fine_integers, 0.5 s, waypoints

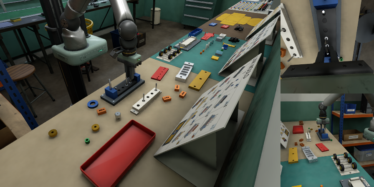R 573 -67 68, 0 0 -100, -100 1 0, 16. Camera 1042 -588 516, -48 62 -63, 79 61 0
57277,-6668,6798,22151,-22266,17,1636

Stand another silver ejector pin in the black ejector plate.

58783,-7364,11386,22173,-22239,6,1636
